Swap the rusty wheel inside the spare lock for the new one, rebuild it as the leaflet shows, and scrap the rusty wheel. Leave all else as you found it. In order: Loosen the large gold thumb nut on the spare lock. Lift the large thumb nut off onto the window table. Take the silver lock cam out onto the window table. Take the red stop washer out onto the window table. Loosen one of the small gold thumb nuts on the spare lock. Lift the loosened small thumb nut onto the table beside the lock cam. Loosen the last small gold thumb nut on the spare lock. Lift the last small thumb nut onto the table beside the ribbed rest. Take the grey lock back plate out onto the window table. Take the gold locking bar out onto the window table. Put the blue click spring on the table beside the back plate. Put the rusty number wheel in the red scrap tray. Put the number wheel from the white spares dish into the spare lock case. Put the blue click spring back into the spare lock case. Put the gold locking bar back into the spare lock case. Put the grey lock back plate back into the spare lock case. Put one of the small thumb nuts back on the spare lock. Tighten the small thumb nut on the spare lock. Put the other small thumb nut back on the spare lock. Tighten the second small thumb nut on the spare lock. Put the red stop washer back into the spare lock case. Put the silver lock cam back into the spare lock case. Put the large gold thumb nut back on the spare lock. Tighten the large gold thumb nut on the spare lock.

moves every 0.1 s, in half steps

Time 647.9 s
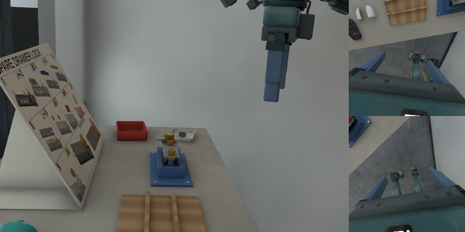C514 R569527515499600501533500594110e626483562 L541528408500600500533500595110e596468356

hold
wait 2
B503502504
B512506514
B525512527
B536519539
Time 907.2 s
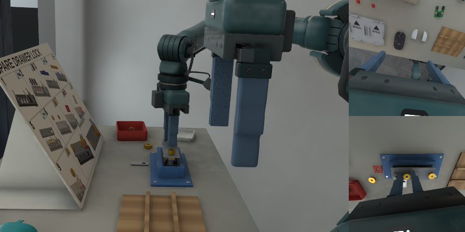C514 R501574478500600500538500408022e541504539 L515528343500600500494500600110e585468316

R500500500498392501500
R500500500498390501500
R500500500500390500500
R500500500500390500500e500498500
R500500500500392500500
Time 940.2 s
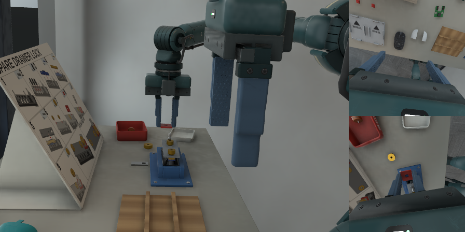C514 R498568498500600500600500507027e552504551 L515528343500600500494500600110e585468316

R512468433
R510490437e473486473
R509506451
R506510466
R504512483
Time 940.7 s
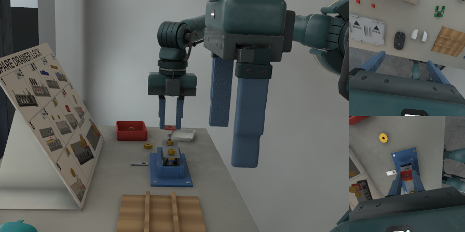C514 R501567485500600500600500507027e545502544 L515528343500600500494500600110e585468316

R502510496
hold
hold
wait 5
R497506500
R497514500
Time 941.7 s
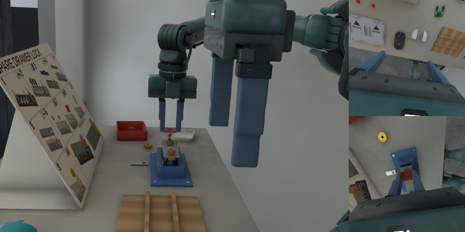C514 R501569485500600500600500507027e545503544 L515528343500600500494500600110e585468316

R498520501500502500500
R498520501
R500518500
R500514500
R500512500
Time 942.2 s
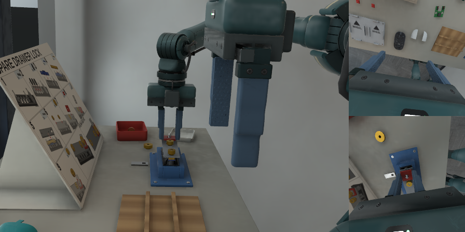C514 R500574485500600500600500506027e545505544 L515528343500600500494500600110e585468316

R500512500
hold
hold
R500502500500500500510
R500500500500500500507
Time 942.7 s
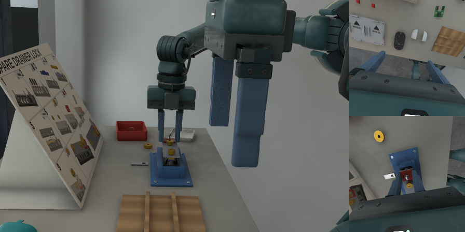C514 R500575485500600500600500506032e544505544 L515528343500600500494500600110e585468316

hold
hold
R500494500
R500488500500496500500
R500476500498484501500
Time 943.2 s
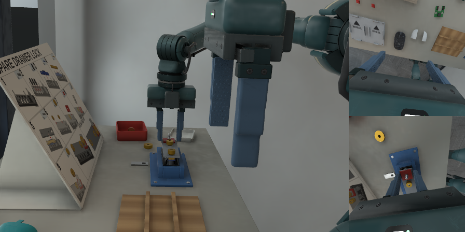C514 R500574485500600500600500507034e545505544 L515528343500600500494500600110e585468316

R497468500498470501500
R489470496500462500500
R479480494502462499500
R471488493500462500500
R467492491500462500500
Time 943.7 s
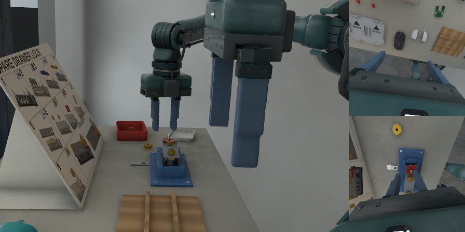C514 R496567484500600500592500539034e543503542 L515528343500600500494500600110e585468316

R468498490500464500500
R468500490500464500500
R467502491500462500500
R467504491498462501500e485496479
R468510493498462501500
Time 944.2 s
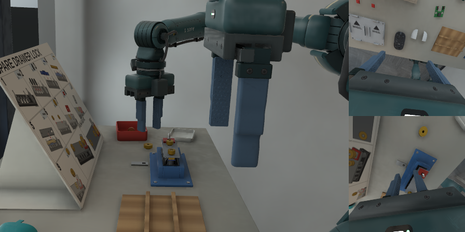C514 R488567482500600500575500566034e538503536 L515528343500600500494500600110e585468316

R471516493501462502500
R475524492500462500500
R479526494500464500500
R483530496498464501500
R487532497500462503500
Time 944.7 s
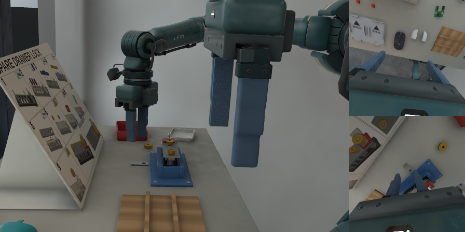C514 R481573480500600500544500590034e535507530 L515528343500600500494500600110e585468316

R492534496501462502500
R495534497500462500500
R497532500500462500500
R497528500500464500500
R497522500500464500500
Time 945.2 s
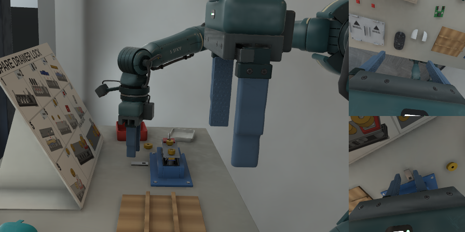C514 R479582479500600500509500600034e533511528 L515528343500600500494500600110e585468316

R500518500500466500500
R500510500500478500500
hold
R500500500
hold
hold
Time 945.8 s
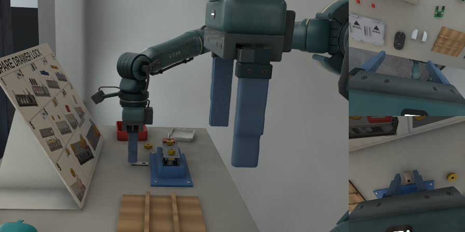C514 R479585479500600500493500600034e533512528 L515528343500600500494500600110e585468316

R500506500
R500514500
R500516500
R500516500
hold
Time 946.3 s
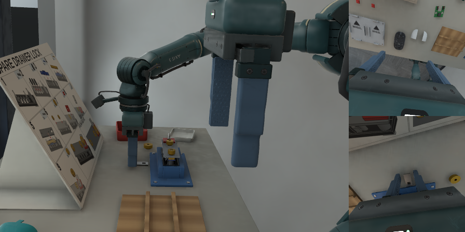C514 R479588479500600500493500600034e533514527 L515528343500600500494500600110e585468316

hold
hold
R500500500500500500493
hold
R500500500500500500493
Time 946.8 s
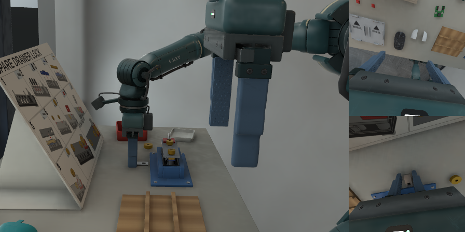C514 R479588479500600500493500600025e533514527 L515528343500600500494500600110e585468316

R500500500500500500493
R500500500500500500493
R500500500500500500493
R500500500500500500493
hold
R500496500500500500493
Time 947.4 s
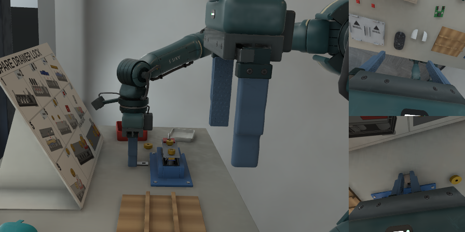C514 R479588479500600500493500600017e533514527 L515528343500600500494500600110e585468316

R500488500
R500476500
R500464500
R501450502
R504434502
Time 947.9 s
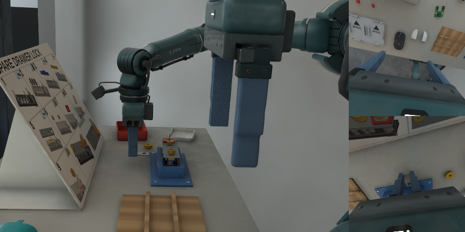C514 R479582479500600500493500600017e534511529 L515528343500600500494500600110e585468316

R517430504e511460520 Le499500498
R534434513
R548450520
R553476521
R548496517
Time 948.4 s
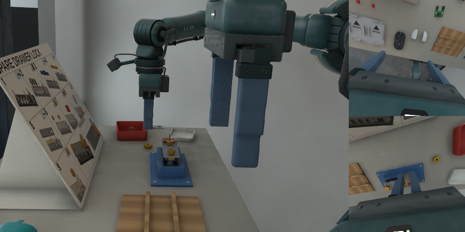C514 R489566483500600500493500600017e540503538 L515528343500600500494500600110e585468316

R535508510500502500500
R521512506
R508512504
R501508502
hold
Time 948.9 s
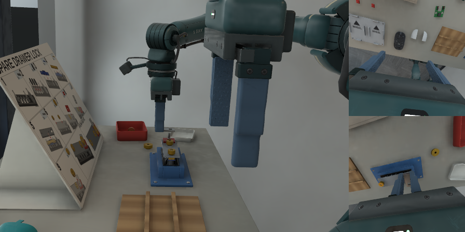C514 R494568485500600500494500600017e542504541 L515528343500600500494500600110e585468316

hold
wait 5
R499508498
R496514498
R496520498
R499522498
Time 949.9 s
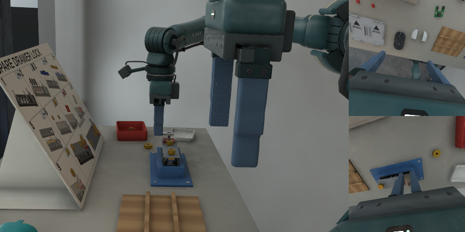C514 R493571484500600500494500600017e542505541 L515528343500600500494500600110e585468316

R500518500
R500512500
R500508500
hold
hold
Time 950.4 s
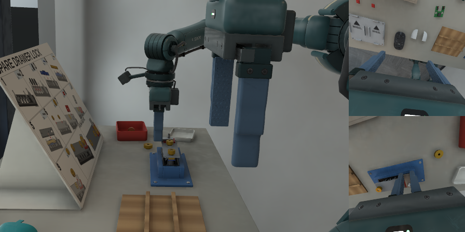C514 R493574484500600500494500600017e542506540 L515528343500600500494500600110e585468316

R500502500500500500516
hold
hold
hold
R500496500
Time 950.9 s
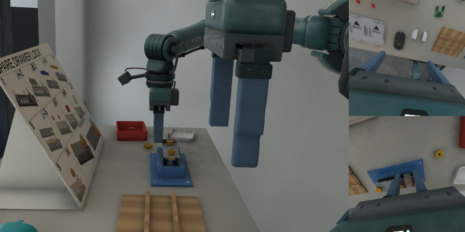C514 R493574484500600500494500600033e542506540 L515528343500600500494500600110e585468316

R500492500
R500486500
R500478500
R498472510
R493474526500502500500
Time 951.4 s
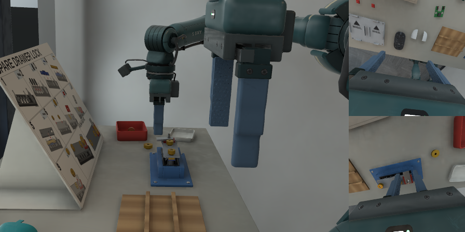C514 R493569486500600500494500600033e542505541 L515528343500600500494500600110e585468316

R488482546500506500500
R482490564500506500500
R479504575500504500500
R477520579500504500500e521506522
R482538569500506500500e516510516
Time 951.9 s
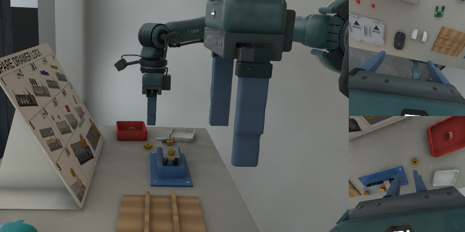C514 R488570504500600500499500600033e548505547 L515528343500600500494500600110e585467315

R488554549500506500500e510514510
R492558528500504500500
R496550514501504502500
R499540506501506502500
R500526500500506500500
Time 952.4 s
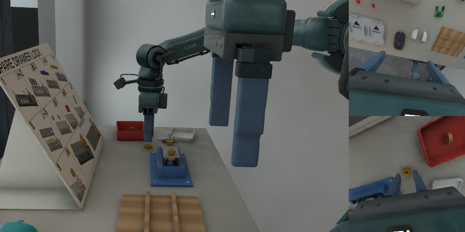C514 R487583510500600500504500600033e549509548 L515528343500600500494500600110e585468316

R500514500
R500506500
hold
hold
hold
R500506500
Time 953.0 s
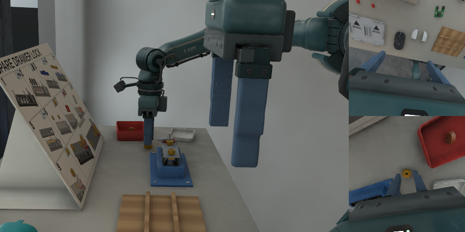C514 R487584510500600500505500600033e549510548 L515528343500600500494500600110e585468316

R500512500
R500516500
R500516500
hold
hold
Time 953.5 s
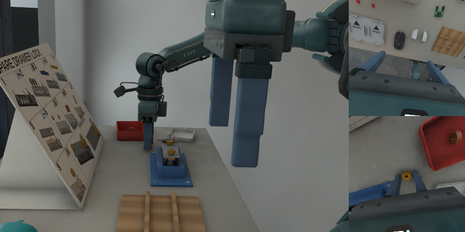C514 R487588510500600500505500600033e548511547 L515528343500600500494500600110e585468316

hold
R500500500500502500494
hold
R500500500500500500494
R500500500500500500494
hold
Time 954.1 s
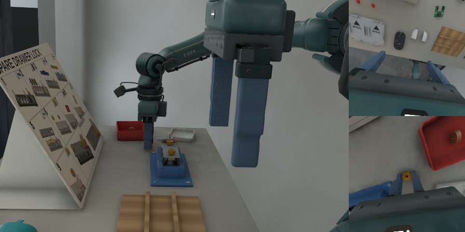C514 R487588510500600500505500600024e548511547 L515528343500600500494500600110e585468316

R500500500500500500494
hold
R500500500500500500494
R500496500500498500500
R500488500500494500500
R499476498500490500500
R499462498500490500500
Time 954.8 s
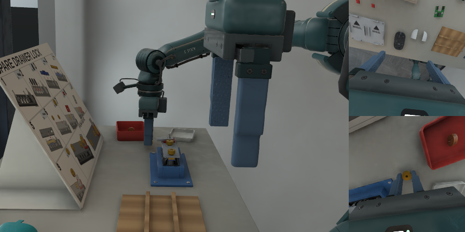C514 R487584510500600500500500600024e548511548 L515528343500600500494500600110e585468316

R502448496500490500500
R505432493500490500500
R512428480500490500500
R523432458500492500500
R534446441502490499500
